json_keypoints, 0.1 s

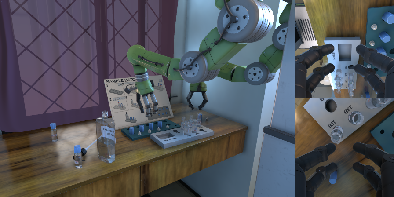R 470 -119 879, 0 2 -100, 61 79 2, 26, tips 18 -21 146, 18 21 147, -18 21 146, -18 -21 146. L 417 220 920, -1 -21 -98, 100 -5 0, 34, tips 18 25 147, 18 -25 147, -18 -25 146, -18 25 146. Base. Camera -347 646 1206, 85 -47 -25, -48 -88 1
{"right": {"points": [469.5, -121.2, 999.5, 455.6, -137.4, 879.1, 484.0, -100.6, 879.9], "thumb": [18.4, -21.4, 146.3], "index": [18.4, 21.1, 146.6], "middle": [-18.4, 21.2, 146.0], "ring": [-18.4, -21.2, 146.0]}, "left": {"points": [418.8, 245.3, 1037.6, 444.1, 219.0, 920.2, 390.5, 221.8, 920.3], "thumb": [18.4, 25.0, 146.5], "index": [18.4, -24.6, 146.5], "middle": [-18.4, -25.0, 146.4], "ring": [-18.4, 24.8, 146.4]}, "base": [0.0, 0.0, 0.000]}

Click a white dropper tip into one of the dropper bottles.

{"right": {"points": [484.3, -171.6, 990.4, 465.4, -184.8, 870.3, 503.5, -156.6, 870.5], "thumb": [18.4, -21.2, 146.0], "index": [18.4, 21.5, 146.5], "middle": [-18.4, 21.0, 145.9], "ring": [-18.4, -21.0, 145.9]}, "left": {"points": [419.4, 244.9, 1037.5, 444.4, 218.8, 920.0, 391.2, 221.6, 920.2], "thumb": [18.4, 24.6, 146.4], "index": [18.4, -24.7, 146.4], "middle": [-18.4, -24.6, 146.6], "ring": [-18.4, 24.2, 146.3]}, "base": [0.1, -0.1, 0.000]}
